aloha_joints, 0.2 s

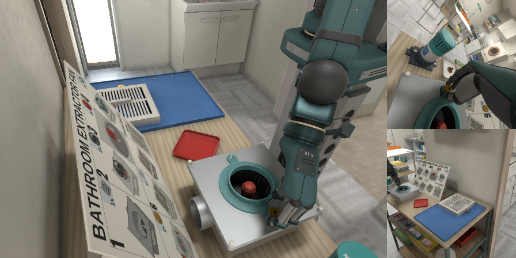R joints -38 45 94 2 -19, 571 400 104, 17 -11 -98, 61 79 2, 14, tips 13 31 124, 21 61 126, 4 60 124. Torso joints 713. Base. Camera 837 544 496, -38 -67 -64, -89 45 5
[-0.658, 0.786, 1.634, 0.028, -0.325, 0.14, 0.013, 0.031, 0.124, 0.021, 0.061, 0.126, 0.004, 0.060, 0.124, 0.713, 0.000, 0.000, 0.000]

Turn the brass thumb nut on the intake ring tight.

[-0.632, 0.791, 1.634, 0.045, 0.146, 0.00, 0.017, 0.044, 0.121, 0.020, 0.052, 0.123, 0.004, 0.058, 0.123, 0.713, 0.000, 0.000, 0.000]
